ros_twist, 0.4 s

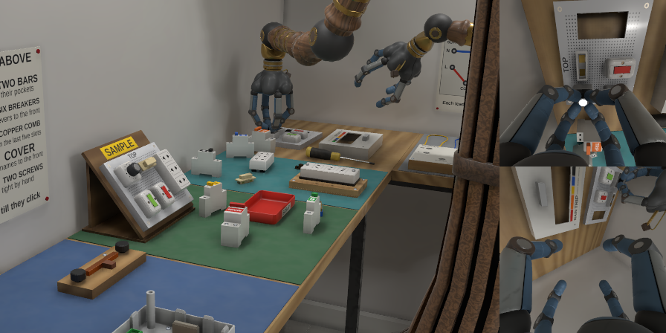R 458 -271 185, 72 -6 -69, 62 -37 69, 109, tips 0 -64 179, 64 0 179, 0 65 179, -64 0 179. L 682 -38 52, 1 0 -100, -50 -87 0, 16, tips 0 18 175, 18 0 174, 0 -17 174, -18 0 174. Camera -685 1543 526, 65 -71 -28, -73 -68 3

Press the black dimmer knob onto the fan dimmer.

right_twist: {linear: {x: 0.001, y: 0.000, z: 0.000}, angular: {x: 0.00, y: 0.00, z: 0.00}}
right_gripper: {position: 0.109}
right_thumb: {thumb_x: 0.000, thumb_y: 0.000, thumb_z: 0.000}
right_index: {index_x: 0.000, index_y: 0.000, index_z: 0.000}
right_middle: {middle_x: 0.000, middle_y: 0.000, middle_z: 0.000}
right_ring: {ring_x: 0.000, ring_y: 0.000, ring_z: 0.000}
left_twist: {linear: {x: 0.001, y: -0.001, z: 0.017}, angular: {x: 0.00, y: 0.00, z: 0.00}}
left_gripper: {position: 0.002}
left_thumb: {thumb_x: 0.000, thumb_y: 0.048, thumb_z: 0.033}
left_index: {index_x: 0.068, index_y: 0.000, index_z: 0.053}
left_middle: {middle_x: -0.003, middle_y: -0.067, middle_z: 0.051}
left_ring: {ring_x: -0.072, ring_y: 0.002, ring_z: 0.054}
